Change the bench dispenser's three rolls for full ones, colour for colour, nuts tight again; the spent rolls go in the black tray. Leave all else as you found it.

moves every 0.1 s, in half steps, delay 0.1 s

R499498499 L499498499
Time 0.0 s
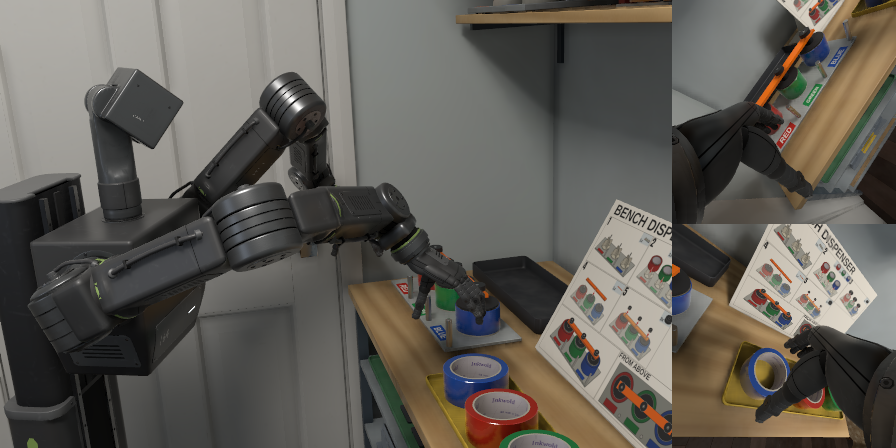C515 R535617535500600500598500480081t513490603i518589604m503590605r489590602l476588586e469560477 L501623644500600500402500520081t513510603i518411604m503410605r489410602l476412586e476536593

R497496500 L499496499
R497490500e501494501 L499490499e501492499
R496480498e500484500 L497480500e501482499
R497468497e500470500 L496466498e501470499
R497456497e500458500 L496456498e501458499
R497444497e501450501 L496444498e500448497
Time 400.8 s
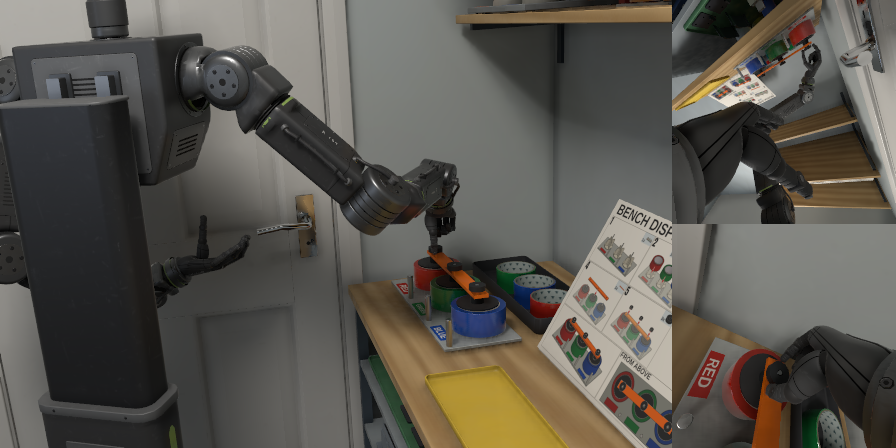C515 R545625652500600500517500599023t513515604i513564606m505536562r492534556l482533551e509575563 L435600622546413516413459525081t513510603i518411604m503410605r489410602l476412586e339594582

Rt500512500i500487500
Rt500504499i500496499r500500499l500500499
Rt501514496i502488496m500500499r500500498l500500498
Rt502525491i504477490m500500497r500500497
Rt503531487i505471487l501500498
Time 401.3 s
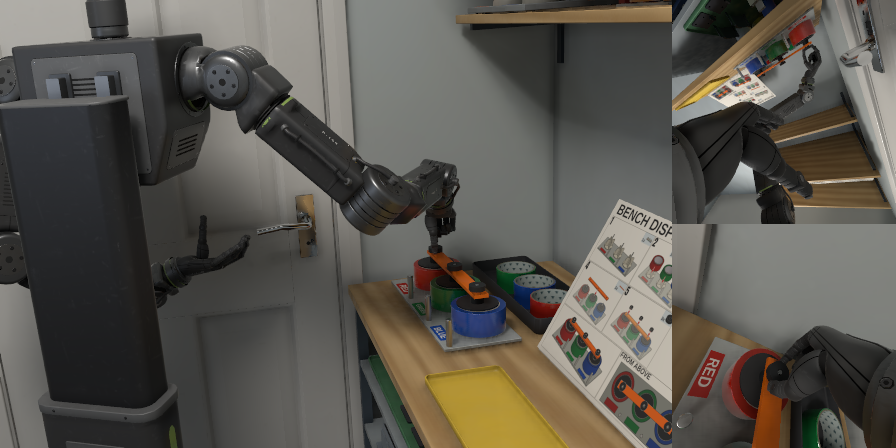C515 R545625652500600500517500599014t513520604i513557605m505537561r492534555l482533549e509575563 L435600622546413516413459525081t513510603i518411604m503410605r489410602l476412586e339594582

Rm500500497r500500498l501501498
Rt503532487i505471487m500500497r500500498
Rr500500498l500500498
Rm500500497r500500498l500500498
hold
Rm500500498r500500498l500500498
hold
R497496500500512500500m500501498r500500498l500500498
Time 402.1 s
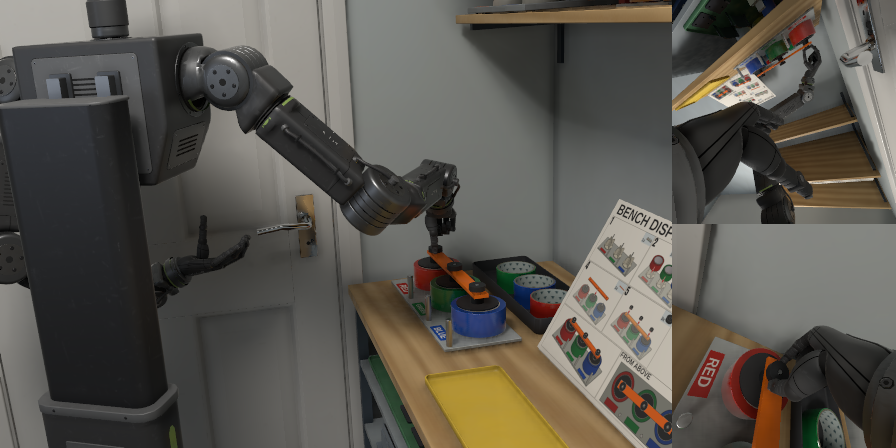C515 R545625652500600500517500599013t513521604i513557605m505537555r492534550l482534545e509575563 L435600622546413516413459525081t513510603i518411604m503410605r489410602l476412586e339594582

R497496500500524500500
R497496500500534500500
R497496500500538500500r500501499l500501499
R497498500501540499500
R497496500501542499500
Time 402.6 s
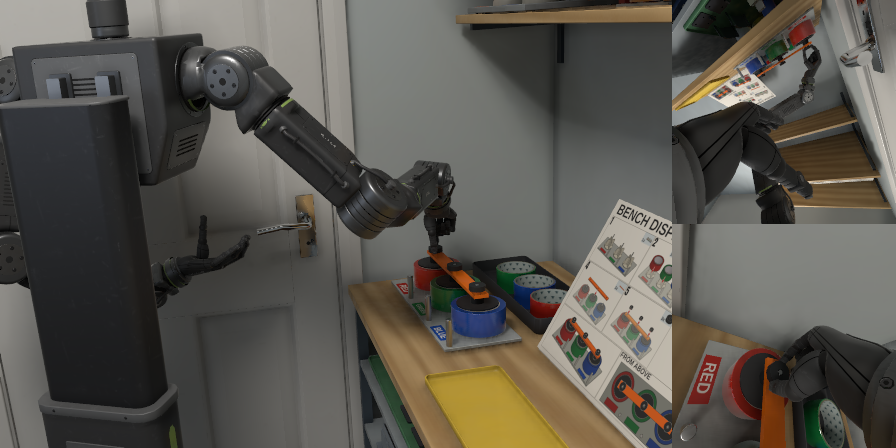C515 R545625652500600500531500595014t511521604i514556605m505538553r492534548l482534543e507576563 L435600622546413516413459525081t513510603i518411604m503410605r489410602l476412586e339594582

R499496499501542499500t508532487r499501499
R499496499499542499500
R500496500499542499500
R499496499499542499500t511532487r500501500
R499496499500534500500
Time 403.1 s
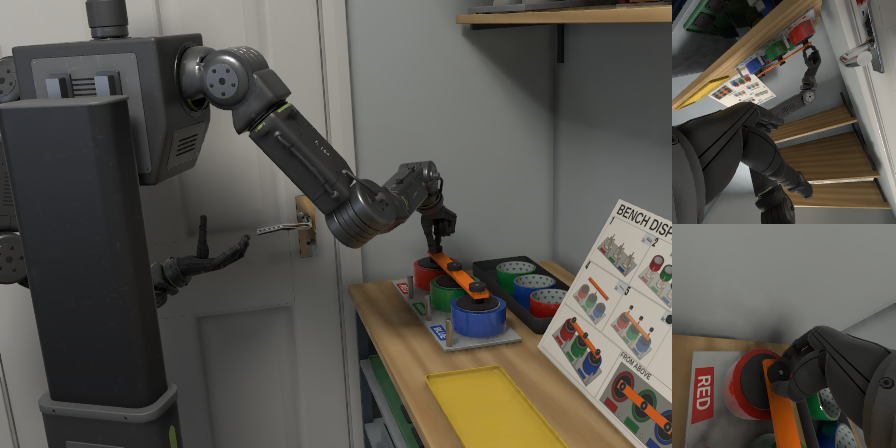C515 R545625652500600500555500584013t507521604i515556605m505538553r491535547l482535543e502581564 L435600623546413516413459525081t513510603i518411604m503410605r489410602l476412586e339594582

R499496499501526499500t513532486
R499496499500520500500
R499496499500516500500
R499496499500516500500t514532486
R499496499499516499500
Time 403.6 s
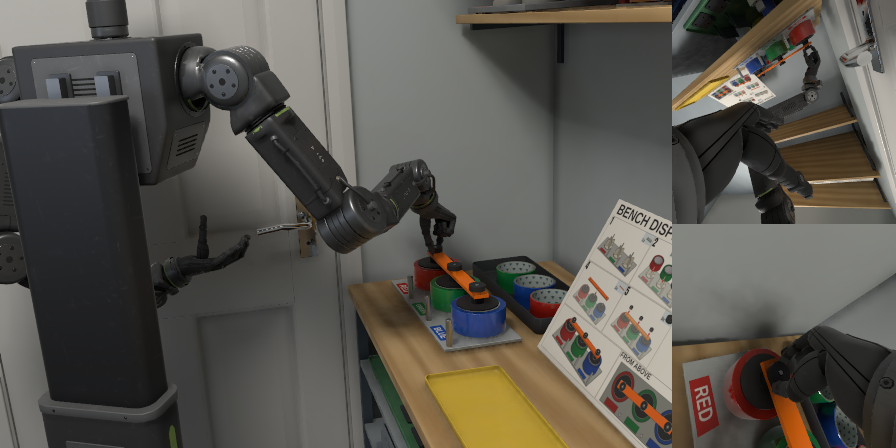C515 R545625652500600500568500573013t507521604i515556605m505538553r492536547l482535543e498584566 L435600622546413516413459525081t513510603i518411604m503410605r489410602l476412586e339594582

R497498500500498500500
Rt515533486
hold
hold
hold
